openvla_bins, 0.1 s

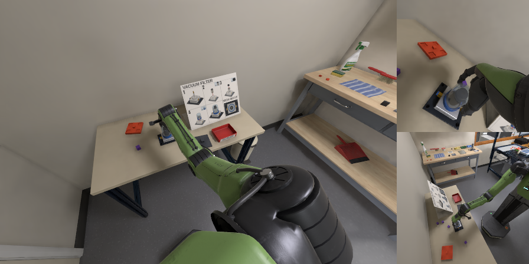R -202 -24 831, 0 67 74, -42 -68 60, 32, tips -4 15 124, 32 78 126, 6 44 70, -10 41 62. Head -38 48. Camera 1544, 0 -67 -74

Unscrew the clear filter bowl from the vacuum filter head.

128 128 128 128 128 128 106 132 128 128 125 128 128 128 128 128 128 128 128 128 128
